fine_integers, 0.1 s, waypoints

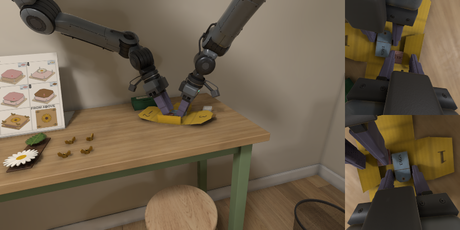R 414 -118 18, -1 42 -91, 100 3 0, 44. L 365 -75 41, 1 -43 -90, -100 -3 1, 35. Base. Camera -285 -368 310, 85 36 -38, 37 -93 -6
41407,-11794,1789,-19474,-20094,-4339,4382,36521,-7456,4086,20099,-19466,4438,3475,0,0,0

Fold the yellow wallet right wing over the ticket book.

41145,-11733,1214,-19450,-20044,-4372,4385,36268,-7344,4218,20126,-19509,4470,3491,40,10,-8
